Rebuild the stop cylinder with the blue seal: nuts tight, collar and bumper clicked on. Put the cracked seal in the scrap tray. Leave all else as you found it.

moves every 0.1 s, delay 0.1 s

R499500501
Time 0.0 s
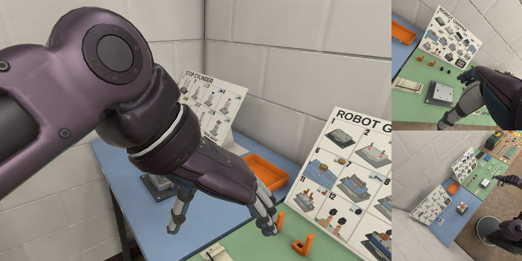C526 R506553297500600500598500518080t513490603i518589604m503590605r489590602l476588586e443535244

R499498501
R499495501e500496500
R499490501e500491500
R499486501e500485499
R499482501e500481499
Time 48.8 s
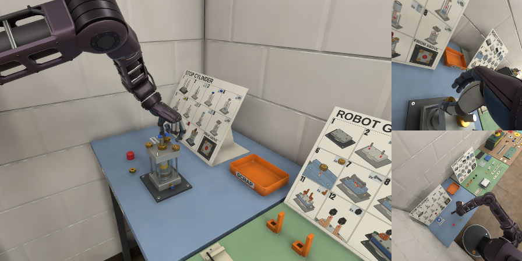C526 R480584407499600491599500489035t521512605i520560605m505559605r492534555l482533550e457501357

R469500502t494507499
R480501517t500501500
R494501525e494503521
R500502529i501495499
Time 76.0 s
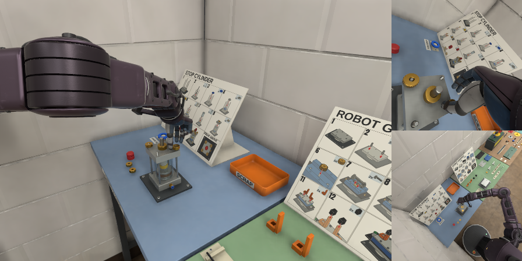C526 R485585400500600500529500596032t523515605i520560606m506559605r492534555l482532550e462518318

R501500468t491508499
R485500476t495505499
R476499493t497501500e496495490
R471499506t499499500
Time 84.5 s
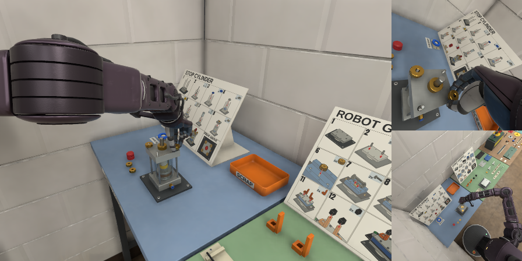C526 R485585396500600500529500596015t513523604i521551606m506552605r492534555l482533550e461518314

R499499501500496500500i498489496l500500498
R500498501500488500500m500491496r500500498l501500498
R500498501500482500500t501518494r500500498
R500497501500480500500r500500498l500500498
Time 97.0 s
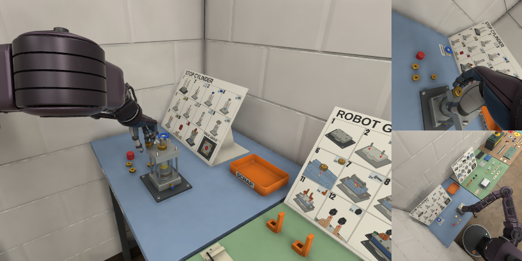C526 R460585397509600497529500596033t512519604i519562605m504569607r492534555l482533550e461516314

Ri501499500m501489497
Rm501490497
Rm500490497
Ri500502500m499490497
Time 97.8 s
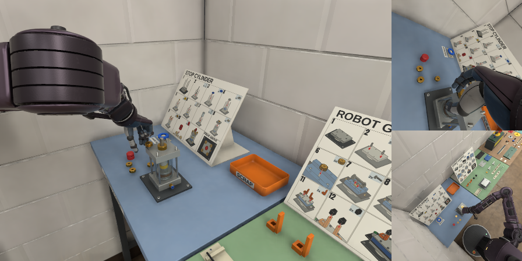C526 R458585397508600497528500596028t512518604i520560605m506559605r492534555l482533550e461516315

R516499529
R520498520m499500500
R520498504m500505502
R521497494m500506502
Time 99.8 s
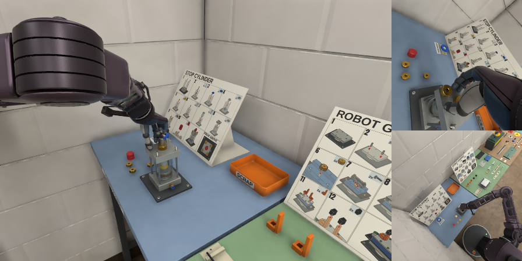C526 R468584397508600497529500596029t514518604i520560605m505560605r492534555l482533550e461513317

R475501499
R471502508i501494499
R476502515t501499500i502488499
R489501526i501487499m501494499
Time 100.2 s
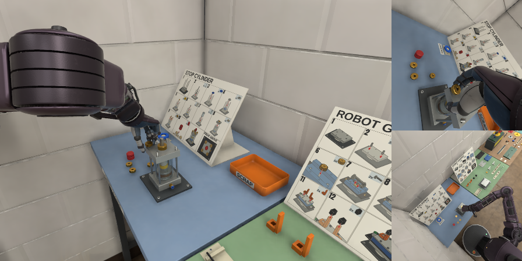C526 R461585397509600497530500596034t512519605i520565606m504568607r492534555l482533550e461515313

R507500529i500497500m501492498
R519499519i500501500m500497499e503494518
R521499504m500500499e500494502
R521497494i500502500m500501500e498494493
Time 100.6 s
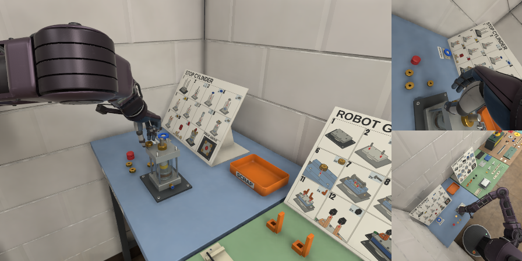C526 R463585405508600497529501596030t518516605i520559605m505559605r492534555l482533550e463515323

R517498485e496496484
R510499471
R499500467t481505500
R484501482t492504499
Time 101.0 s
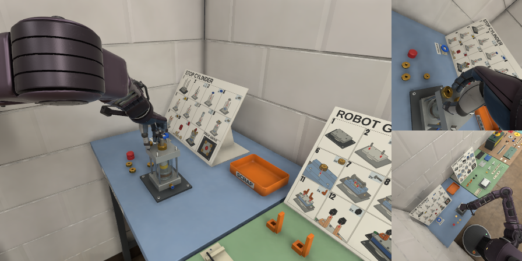C526 R468584398508600497529500596030t515517605i520560605m506560605r492534555l482533550e461513317

R475501499t499501500
R470502508i501495500m499498500
R472502516i503492499
R486501528i502486499
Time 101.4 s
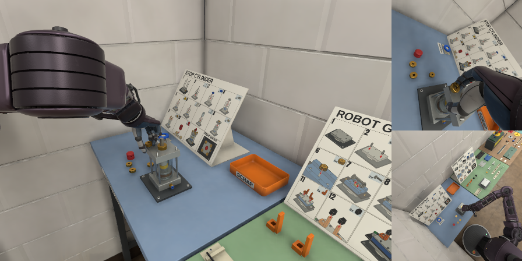C526 R463585396509600497531500595034t512519604i519569606m503564606r492534555l482533550e461515313

R502499531i501492499m502494499
R517499518t501500500i501500500m501497499e503494516
R522499502i500502500e499492501
R522498493e498495493
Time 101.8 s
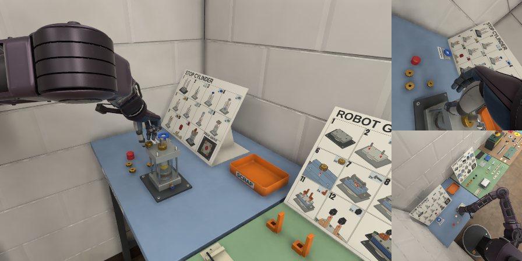C526 R463585405508600497529501596030t517516605i520558605m505560605r492534555l482533550e463515323

R517499490t494503500i500501500e497497489
R508500486m500501500
R499501486t484504500
R491501493t486505499
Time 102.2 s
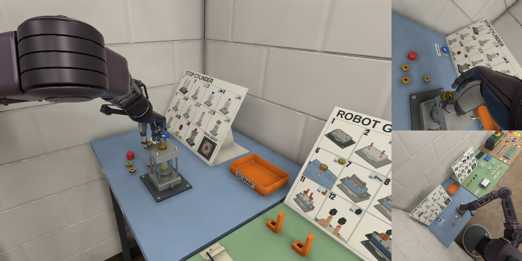C526 R467584401508600497529500596031t520516605i520559605m505560605r492534555l482533550e462513320

R488501501t493502499
R491500504t498500500
R495499502t501499500
hold
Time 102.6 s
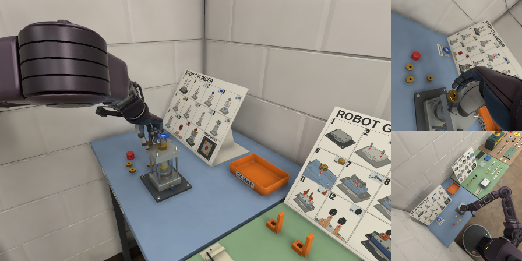C526 R464585400508600497529500596028t511519604i520559605m505560605r492534555l482533550e462514318

hold
Rt501504500i500496500m500496500
hold
Ri500496500m500496500
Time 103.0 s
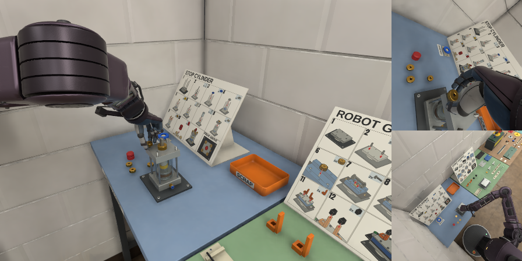C526 R464585400508600497529500596025t512520604i520558605m505559605r492534555l482533550e462514318

Rt500503500i500496500m500496500
Rt500503500i500496500m500496500
Rt500499500i500496500m500496500
R499500501i500496500m500496500
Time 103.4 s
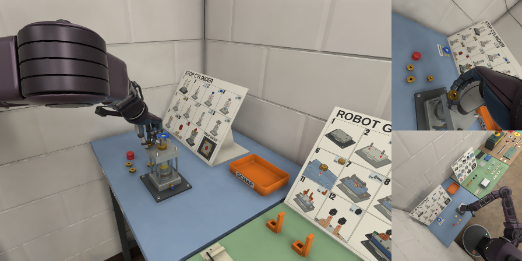C526 R464585400508600497529500596018t513523604i520553605m505554605r492534555l482533550e462514318

Ri499501500m500496500
Rm500495500
Rt500504499i499498499m500499499
Rt501512498i499493499m499496498r500500498l501500498
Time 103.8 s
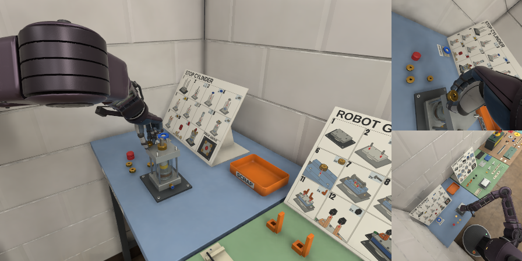C526 R464585400508600497529500596018t513521604i520553605m506551606r492534555l482533550e462514318

Rt502517495i499490497m499493496
Rt501513497i499493498m500494497r500500497
R499499500500493500500t501513497i499492498m500493498l501500498
R498498500500485500500r500500498
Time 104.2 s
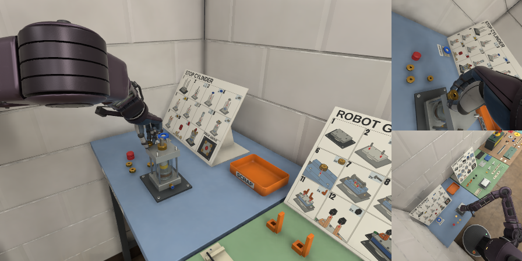C526 R464585400508600497528500596015t513524604i520551605m505551605r492534553l483533548e462514318

R498498500500480500500r500500498l500500498e499498495
R498498500500480500500t501513496i499491497m500493497r500500498l500500498e499501494
R498497500500480500500t501515495i498490496m500493496r500500498l500500498e500505496
R498496500500480500500t500517494i498488495r500500498l500500498
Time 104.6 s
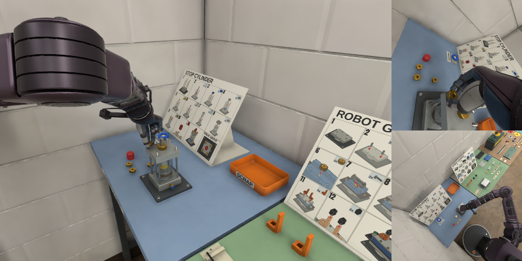C526 R464584400508600499503500600013t514524604i520552606m505549605r492534551l482533546e461513317

R497495500501481500500t499517494m499493496r500500498
R497494500501484500500r500501498l500501498
R497494500500489499500t497516494m500494497
R498495500t499514495i499489496m500496498
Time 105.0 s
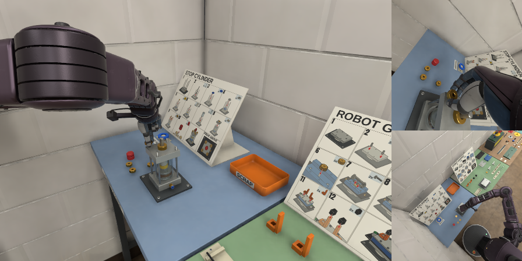C526 R464583400508600502479499598013t513525604i520552605m505549604r492534548l482534544e462515316

R499496500t500511497i499491497m500496499r499501499l500501499
R499495500t502511497
R499496500
Rt503512497r500501499
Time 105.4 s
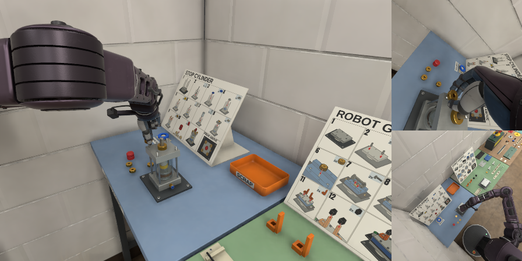C526 R464581400509600502477500597013t511524604i521551605m505550605r491535547l482535543e461514316

hold
hold
R498489502500501500500
R497479505500504500500t502511498i498493498m500497499
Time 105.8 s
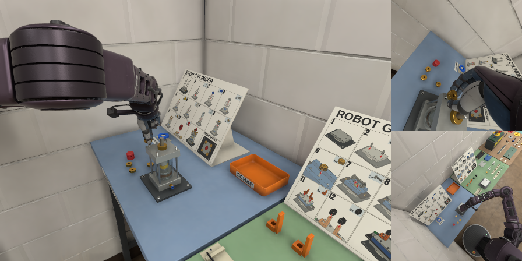C526 R464581400509600502477500597013t512524604i520551605m505549605r491536547l482535543e461514316

R495477511500510500500t502510498m500498499e498479507
R492484517500515500500t502509498e499477516
R491491521500518500500i499493498e500480522
R490496522500519500500m500498499e501487523
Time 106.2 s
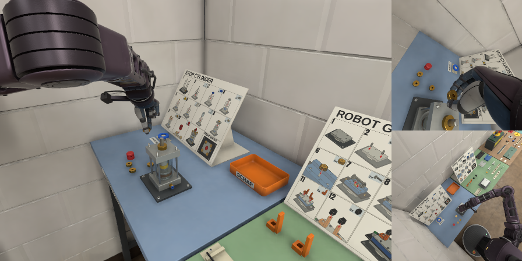C526 R462573405509600501492500600014t512524604i520551605m505550605r491536547l482535543e461508318

R491499521500520500500t501508498e501492525
R491499522500520500500
R491499522500520500500
R491500522500520500500m500499500
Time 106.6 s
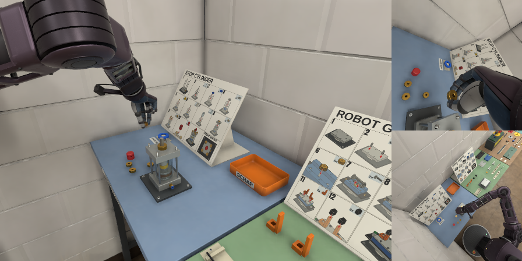C526 R459573413508600498518501598014t512523604i520551606m505550605r491536547l482535543e461504328

R491501522501520500500
R491503522501520500500
R491505521501520500500m500498499
R490510521500520500500
